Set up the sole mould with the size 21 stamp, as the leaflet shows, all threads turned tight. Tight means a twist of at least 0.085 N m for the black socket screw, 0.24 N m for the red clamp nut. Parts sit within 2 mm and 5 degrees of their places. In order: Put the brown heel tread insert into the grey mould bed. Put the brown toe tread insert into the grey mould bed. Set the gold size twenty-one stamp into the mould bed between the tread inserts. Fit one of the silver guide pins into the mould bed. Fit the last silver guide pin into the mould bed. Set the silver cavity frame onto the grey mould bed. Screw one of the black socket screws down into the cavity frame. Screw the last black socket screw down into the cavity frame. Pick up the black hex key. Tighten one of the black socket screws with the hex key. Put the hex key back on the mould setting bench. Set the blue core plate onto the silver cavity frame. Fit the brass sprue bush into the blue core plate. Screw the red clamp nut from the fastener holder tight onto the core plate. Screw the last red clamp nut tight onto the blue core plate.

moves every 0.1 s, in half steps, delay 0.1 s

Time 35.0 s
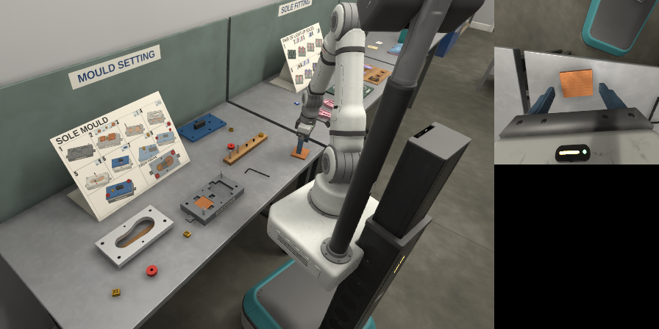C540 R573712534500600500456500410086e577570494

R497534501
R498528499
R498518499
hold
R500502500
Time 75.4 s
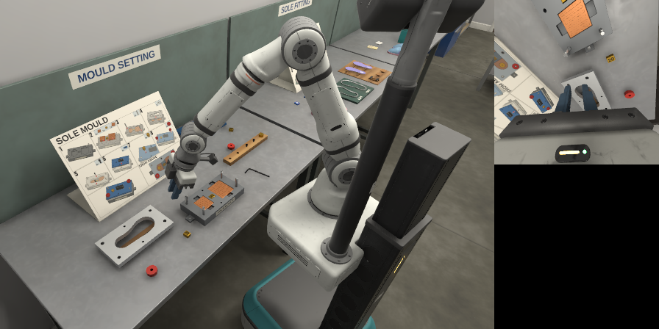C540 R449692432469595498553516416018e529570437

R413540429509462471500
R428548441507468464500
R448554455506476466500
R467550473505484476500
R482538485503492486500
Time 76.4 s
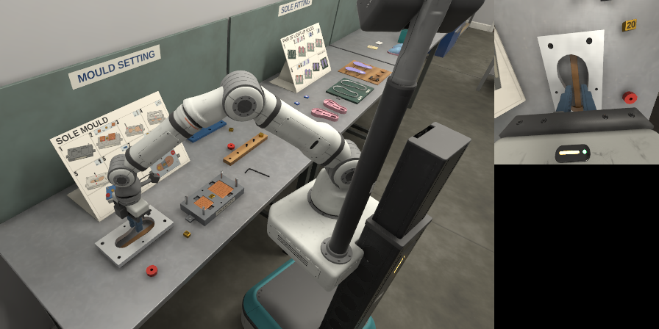C540 R428708415500600500578500437018e503596428

hold
R500508500
R500516500500498500500
R500528500
R501532503
R502528501
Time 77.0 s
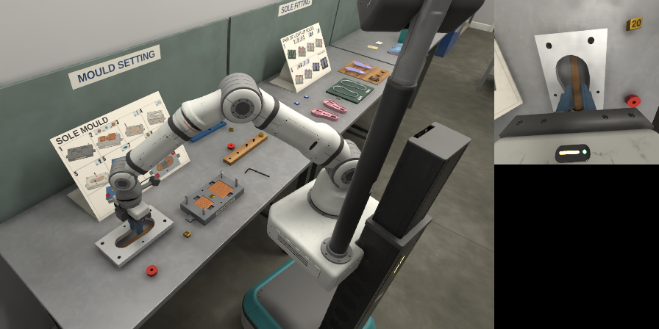C540 R428713416500600500579500438018e501598428

R500516500
R500508500
R500502500500500500540
R500500500500500500540
R500500500500500500540
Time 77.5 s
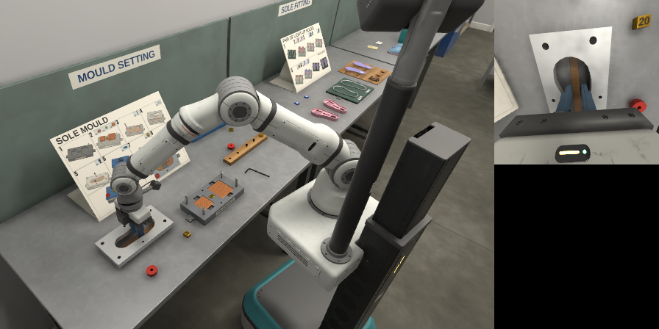C540 R428716416500600500579500438018e501600427

R500500500500500500540
R500500500500500500533
hold
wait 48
R502490501
R504478501
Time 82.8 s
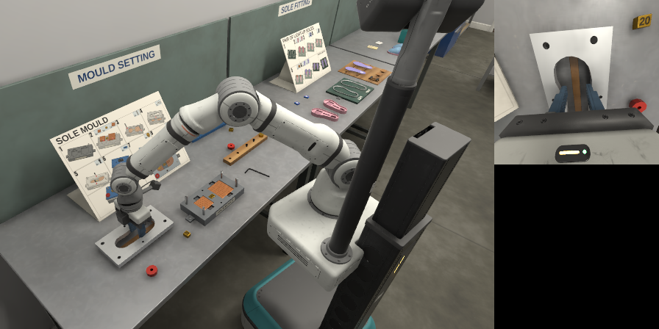C540 R428716416500600500579500438036e501600427

R507458505
R517442513
R536434528500498500500
R556434544500496500500
R570442554
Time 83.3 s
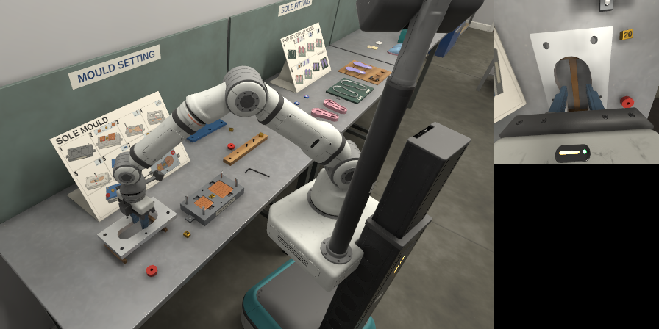C540 R434704420500600501579500439036e509588431

R577450558498498499500
R580460562498498499500
R581464564500498500500
R584472565
R585476564
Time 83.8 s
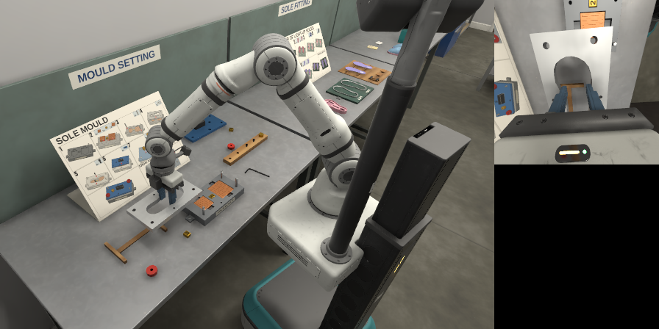C540 R457693438500600500581500441036e526572440

R586484566
R584490565500502500500
R583502565500504500500
R578510561500504500500
R561522548
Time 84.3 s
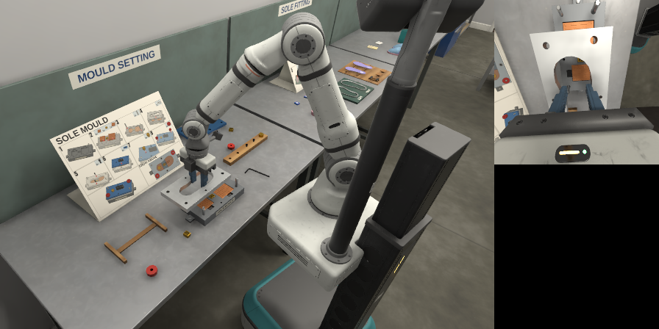C540 R477693453500600500580500439036e540564447

R543530533501504498500
R523530517
R510520508
R504508501
hold
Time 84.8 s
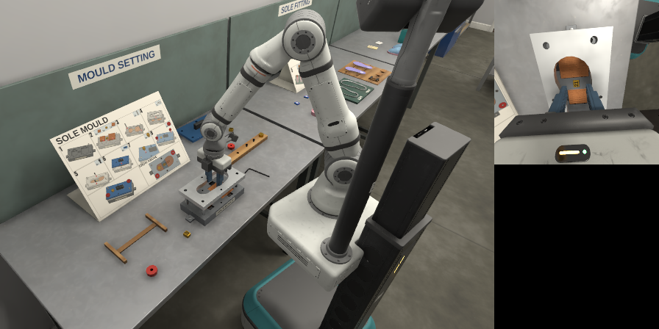C540 R485700459500600500578500438036e538566450

hold
R500494500
hold
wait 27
R499500502499498502500
R501504503
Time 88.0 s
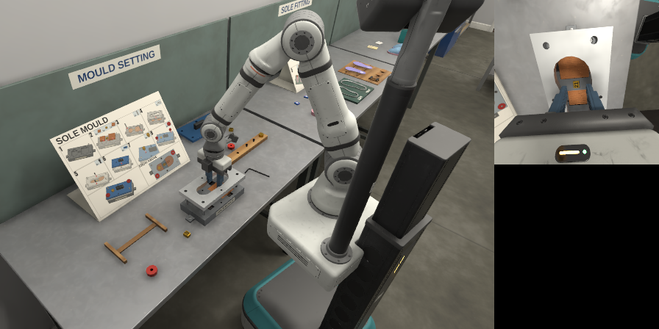C540 R485701459500600500579500438036e538566450

R501506503
R500506500
R500506500
R500504500
hold
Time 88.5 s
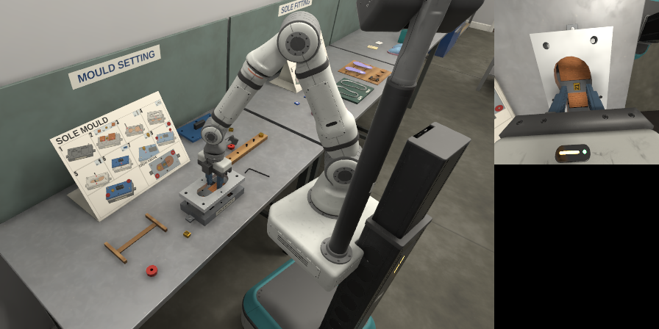C540 R485703460500600500579500439036e536567450

hold
hold
hold
R501504498
R501512498
R500522500
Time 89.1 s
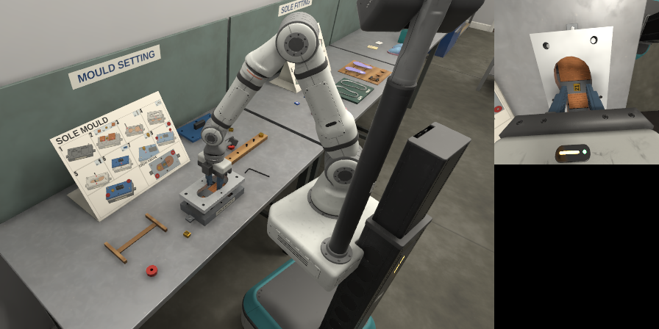C540 R485706460500600500579500439036e534568451

R502526501
R502524501
R500518500
R500510500
R500506500
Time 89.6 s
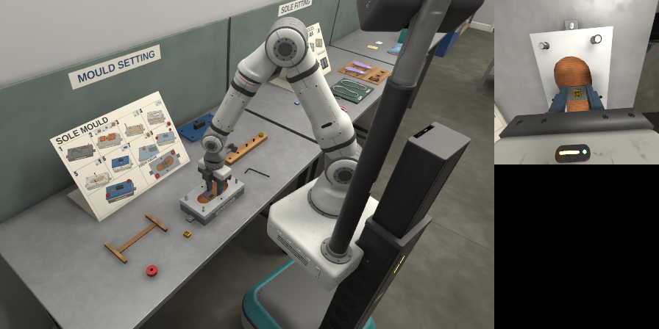C540 R485712460500600500579500439036e529571452

hold
hold
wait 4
R500502500500500500490
R500502500500500500490
R500502500500500500490
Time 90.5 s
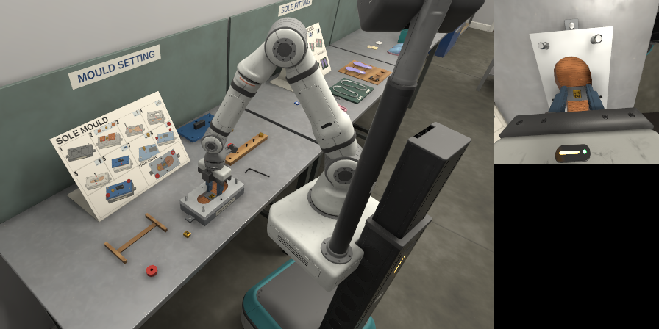C540 R485712460500600500579500439031e529571452

R502502501500500500497
R502500501
R500490500
R500480500
R502464505501500503500
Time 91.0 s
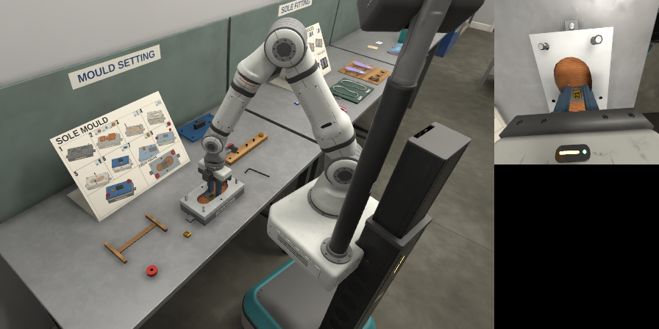C540 R485711460500600500579500439024e530570451

R505450515502502505500
R511446540503510514500
R518450571507516526500
R528460596510520529500
R534470609511524528497
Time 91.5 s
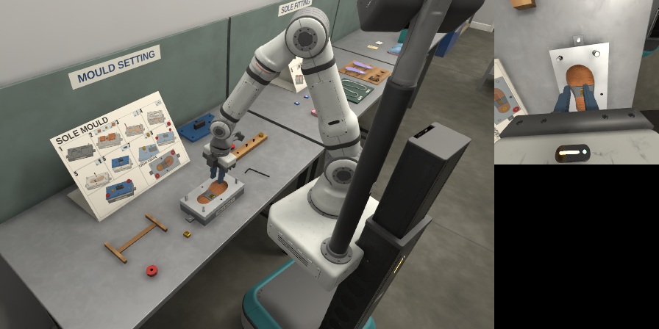C540 R488698471486599504573513433024e547562454

R537482614510526519500
R540490617507526509500
R542496616506526502500
R544500617504524500500
R544506617503522497500
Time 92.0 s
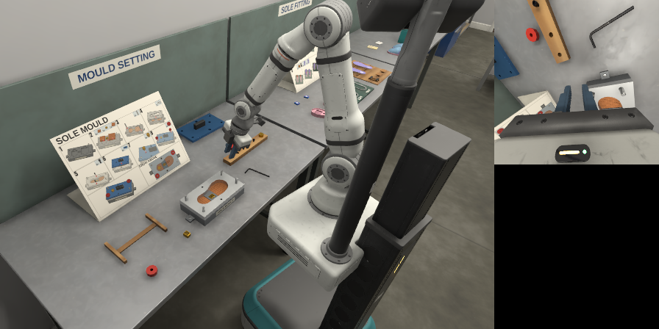C540 R498695501477596515553526419021e555561463

R545512615500522494500
R546522611492520486500
R547530603482520479500
R541538586477516476500
R531542565476510478500
